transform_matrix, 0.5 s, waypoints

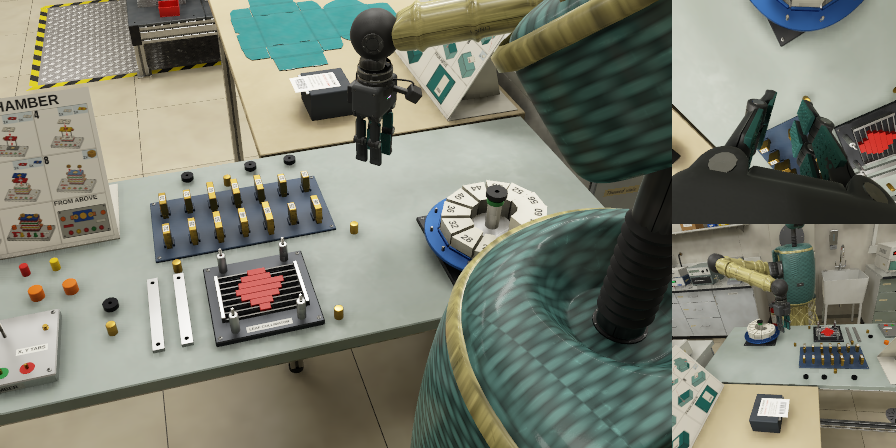R 752 -228 167, -2 0 -100, -48 88 1, 31. Base. Camera -159 391 899, 66 -39 -64, -51 -86 -1
matrix: -0.875 -0.483 -0.019 0.752 -0.484 0.875 -0.002 -0.228 0.017 0.007 -1.000 0.167; gripper: 0.031
base: 0.000 0.000 0.000

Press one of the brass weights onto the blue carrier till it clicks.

matrix: -0.188 -0.982 -0.001 0.861 -0.982 0.188 -0.005 -0.150 0.005 0.000 -1.000 0.166
